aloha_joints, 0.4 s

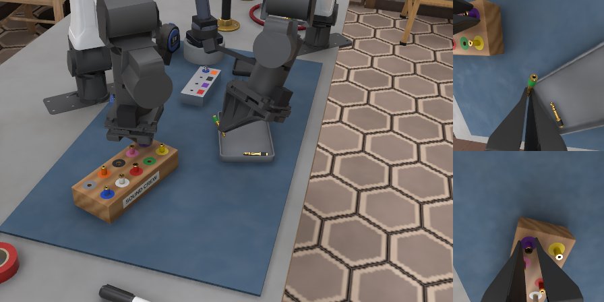R joints -3 7 112 61 90 34, 322 -288 50, 0 0 -100, 59 81 0, 19. L joints 47 51 49 58 75 63, 368 -155 63, 6 -44 -90, -20 88 -44, 5. Camera 1022 -548 583, -68 42 -60, 50 87 4
[0.828, 0.891, 0.851, 1.018, 1.316, 1.094, 0.06, -0.047, 0.130, 1.952, 1.059, 1.569, 0.587, 0.25]

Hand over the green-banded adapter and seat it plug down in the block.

[0.755, 0.849, 1.015, 0.892, 0.918, 1.644, 0.00, -0.041, 0.096, 1.903, 1.127, 1.567, 0.604, 0.25]
